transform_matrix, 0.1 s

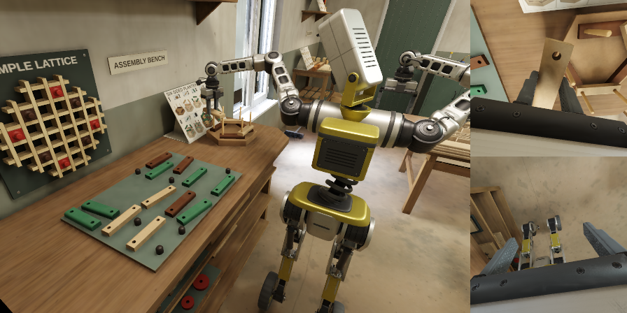R 378 -142 295, 0 0 -100, 0 -100 0, 110. L 139 653 197, 1 0 -100, 95 -31 1, 35. Base. Camera -909 -13 632, 78 39 -49, 46 -88 3
right matrix: 1.000 0.000 0.000 0.378 0.000 -1.000 -0.001 -0.142 0.000 0.001 -1.000 0.295; gripper: 0.110
left matrix: 0.310 0.951 0.007 0.139 0.951 -0.310 0.001 0.653 0.003 0.006 -1.000 0.197; gripper: 0.035
base: 0.000 0.000 0.000

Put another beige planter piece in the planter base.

right matrix: 1.000 0.000 0.000 0.378 0.000 -1.000 0.000 -0.142 0.000 0.000 -1.000 0.295
left matrix: 0.453 0.892 0.006 0.189 0.892 -0.453 0.001 0.652 0.004 0.005 -1.000 0.199; gripper: 0.026
